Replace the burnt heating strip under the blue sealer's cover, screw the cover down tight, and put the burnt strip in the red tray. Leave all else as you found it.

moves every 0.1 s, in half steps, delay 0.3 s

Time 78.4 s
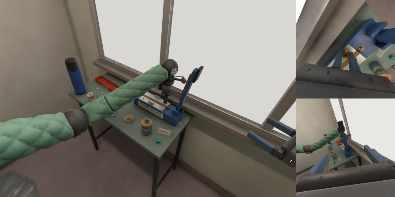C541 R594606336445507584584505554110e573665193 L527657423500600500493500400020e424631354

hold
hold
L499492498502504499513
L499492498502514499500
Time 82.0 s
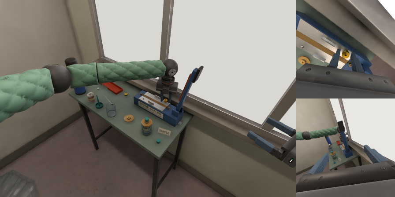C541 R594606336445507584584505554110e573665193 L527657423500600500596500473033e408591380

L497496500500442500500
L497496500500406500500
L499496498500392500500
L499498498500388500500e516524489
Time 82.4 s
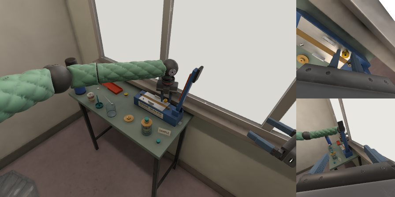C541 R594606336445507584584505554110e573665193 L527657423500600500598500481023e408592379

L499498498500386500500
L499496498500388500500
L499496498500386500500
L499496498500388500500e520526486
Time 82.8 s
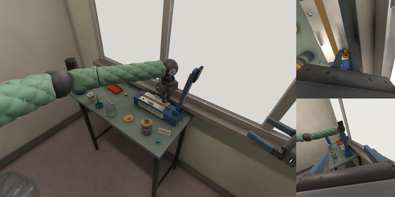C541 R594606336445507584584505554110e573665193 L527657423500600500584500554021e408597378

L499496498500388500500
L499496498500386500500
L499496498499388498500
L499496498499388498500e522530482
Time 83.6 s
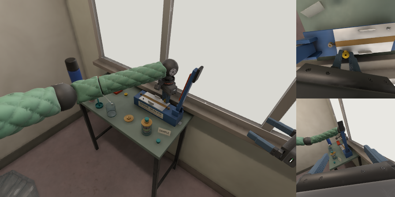C541 R594606336445507584584505554110e573665193 L527657423500600500437500578021e411609372

L499494498500382500500
L499494498500382500500
L499494498502382499500
L499494498500382497500e533532470
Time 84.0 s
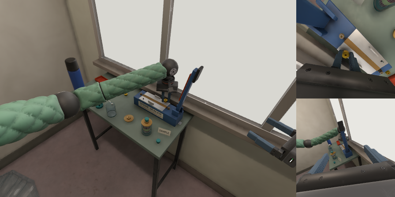C541 R594606336445507584584505554110e573665193 L527657423500600500400500504021e414617367

L499492498499382498500
L499496498500380500500
L499498498501382502500e544530465
L499496498501380502500
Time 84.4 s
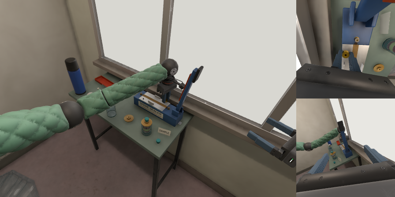C541 R594606336445507584584505554110e573665193 L527657423500600500434500425021e419625361

L498496497500400500500
L498496497500444500500e524510486
hold
hold
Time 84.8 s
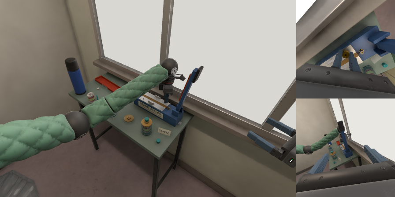C541 R594606336445507584584505554110e573665193 L527656423500600500516500401021e426632353

hold
hold
L499486498
L494474502
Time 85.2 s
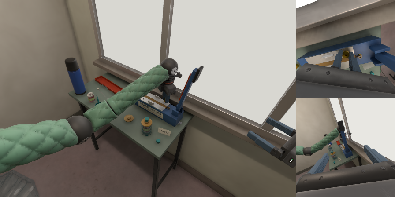C541 R594606336445507584584505554110e573665193 L527656423500600500540500408021e428634351

L474458508
L447450515500502500500
L415458525500504500500
L396476533500504500500e430496519
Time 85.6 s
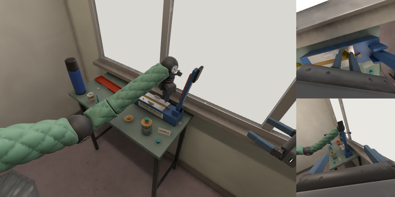C541 R594606336445507584584505554110e573665193 L527654423500600500540500408021e428634351

L384488537500504500500e419498517
L384492537500504500500e423498512
L387498537500504500500e428498509
L389502536500504500500e427496507
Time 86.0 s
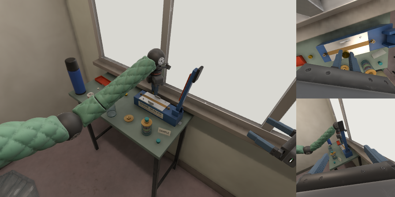C541 R594606336445507583584505554110e573665193 L507646430500600501537500407021e417633354

L388510534500504500500e427498504
L389516536500504500500e430498500
L392530534500504500500e433500495
L400546531500504500500e440502491
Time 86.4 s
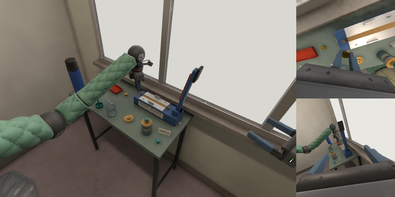C541 R594606336445507584584505554110e573665193 L483646438501600500534500406021e399634356

L416570527500504500500e452508487
L436586520e467514484
L462590509500502500500e486518483
L482576505500504500500e498514487
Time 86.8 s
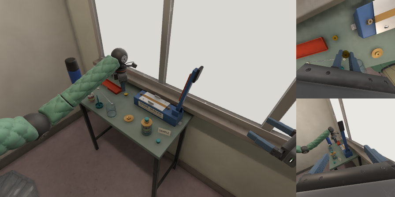C541 R594606336445507584584505554110e573665193 L463653444501600500532500405021e382635354

L494550499
L499522498
L500508497
hold
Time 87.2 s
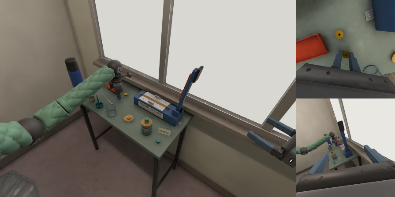C541 R594606336445507584584505554110e573665193 L454673448500600500529499404021e376638350

hold
Re515490494
Re539472473
Re556460458
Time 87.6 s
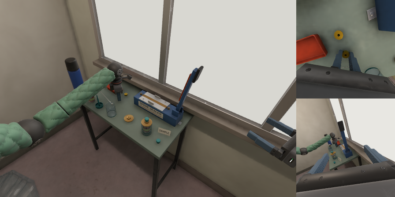C541 R594606336445507584584505554110e573665193 L454675447501600500529500404021e376639349

Re561456458
Re560452461
Re560448463
Re558446467
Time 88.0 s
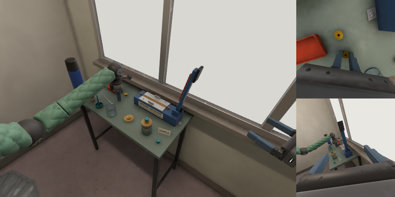C541 R594606336446507584584505554110e580660187 L454675447500600500529500404021e377639349

Re557444470
Re555442474
Re553442478
Re551442479
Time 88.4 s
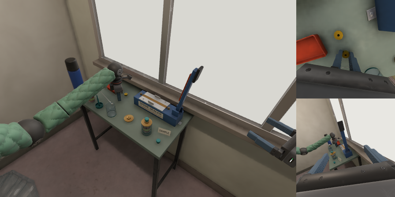C541 R594606336445507583584505554110e592649177 L454675447500600500529500404021e377639349

Re549442483
Re547442487
Re545444491
Re541446493
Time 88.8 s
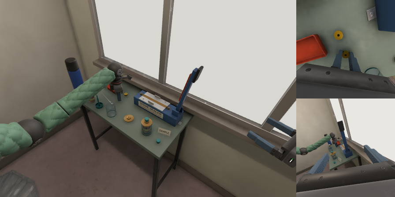C541 R594606336446507584584505554110e603636170 L454675447500600500529500404021e377639349

Re535452498
hold
L497498500
hold
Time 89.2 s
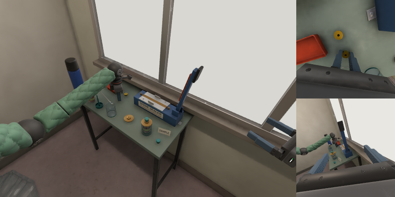C541 R594606336446507584584505554110e612624166 L454675447500600500529500404021e376639349

hold
R496496498500500500460 L497498500500500500512
R496496498500500500460
R499496498500500500460
R499496498500500500460 L499498498
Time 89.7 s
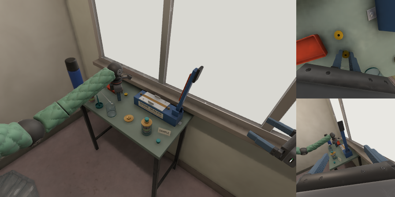C541 R594606336445507584584505554110e614620165 L454675448501600500529500404021e376639349

R499496498502500499475
hold
R496496498500500500500
L497484500
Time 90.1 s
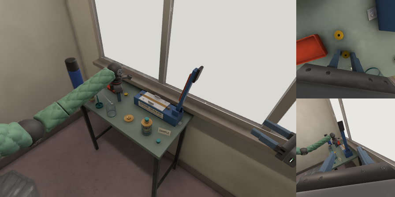C541 R594606336445507584584505554062e614620165 L454675448500600500529500404033e376639349

L497466500
L500452503503512500500
L499448506507530503500
L499456508511558505500
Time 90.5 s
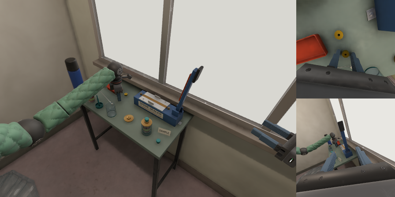C541 R594606336445507584584505554061e614620165 L454673448500600500529500404033e376639349

Re507496510 L499472508513580508500e467460526
Re516480506 L496486505509562506500
Re527460503 L497494502504526502500
Re531454503
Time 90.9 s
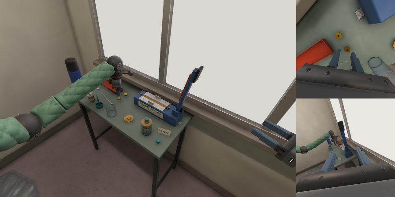C541 R594606336445507584584505554061e614621165 L454664449498600506498506400033e373635353

Re532450504
Re529454507
Re526456506
Re526458509
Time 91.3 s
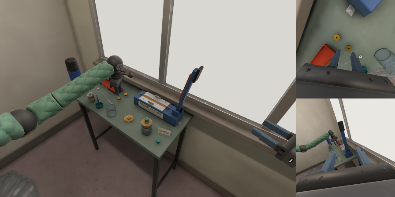C541 R594606336445507584584505554061e619613164 L454664450497600509478509403033e369631355

Re524458510
Re522460511
Re521462512
Re519464513
